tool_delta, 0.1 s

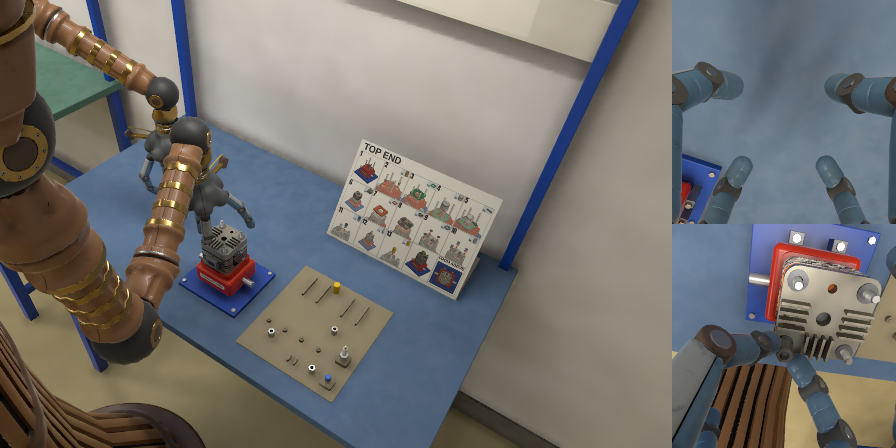R -240 921 889, 0 100 0, 39 0 -92, 14, tips 0 -18 179, 116 0 177, 2 16 179, -117 0 177. L -373 993 1160, 0 100 0, -63 0 78, 101, tips 0 60 179, 61 0 179, 0 -60 179, -60 0 179. Base. Camera 1108, 6 69 72, 100 -9 0

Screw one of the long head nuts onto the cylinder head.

R501500500500500500509t500496499i515500492m498507500r486500492 L500500500500500500499t500500500i501500500m500500500r500500500 B500500500
